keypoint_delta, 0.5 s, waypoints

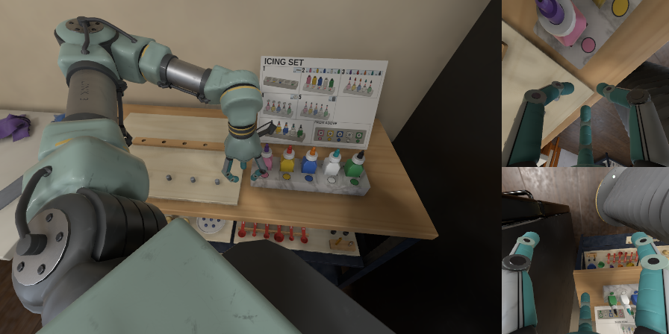R 395 280 -10, 0 100 0, -76 0 65, 142, tips 0 -82 147, 71 41 147, -71 41 147. L -19 443 365, 0 100 0, 91 0 -42, 40, tips 0 28 146, 25 -14 147, -24 -13 146. Base. Head 41 49. Camera 1402, 0 75 66, 100 0 0

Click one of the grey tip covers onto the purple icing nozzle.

R499500500501499500501500500 L412545532500499517499499480t500500500i500500500m500501500 B500500500 E499500
